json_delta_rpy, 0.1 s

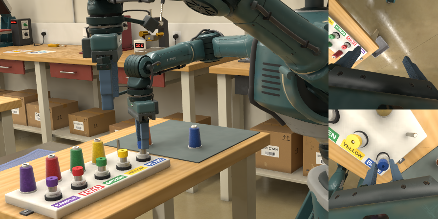R 414 -279 68, 0 0 -100, 31 -95 0, 32. L 448 130 280, 0 0 -100, 0 100 0, 110. Base. Camera 339 1143 479, 1 -98 -22, -100 0 -5

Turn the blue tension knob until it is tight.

{"right": {"position": {"x": 0.3, "y": -0.1, "z": 0.2}, "rotation": {"roll": 0.0, "pitch": 0.1, "yaw": 12.5}}}
